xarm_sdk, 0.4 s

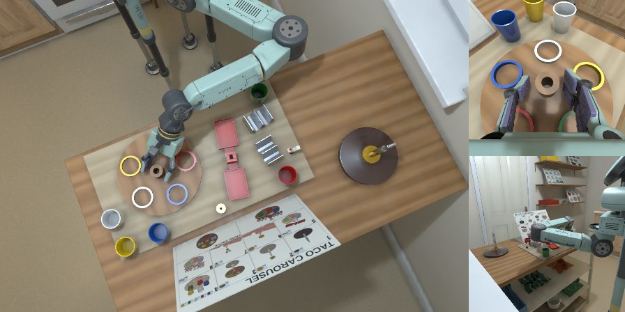R 593 -407 54, 26 -66 -71, -93 -38 0, 62. Base. Camera 849 -309 1120, -13 11 -99, 62 78 0
arm.set_servo_cartesian([593.2, -407.3, 54.0, 179.7, -45.0, -67.6])
arm.set_gripper_position(437)
base.move(0.0, 0.0, 0.0)

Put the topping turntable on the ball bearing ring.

arm.set_servo_cartesian([593.6, -407.8, 50.7, 179.5, -45.0, -67.4])
arm.set_gripper_position(199)
base.move(0.0, 0.1, 0.0)
